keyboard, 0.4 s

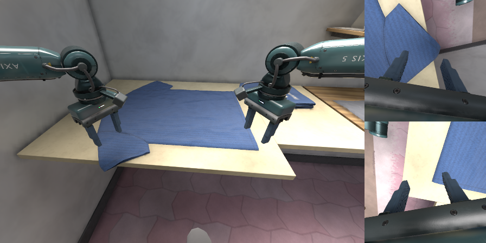R 225 290 339, 0 100 -1, -37 1 93, 62. L -223 296 331, 0 100 -1, -52 0 -85, 61. Base. Head 5 37. Camera 1189, 0 60 80, 100 0 0

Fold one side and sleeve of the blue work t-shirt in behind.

R> d21 f41 w31 e15 x9 L> a20 f33 w13 q15 x8
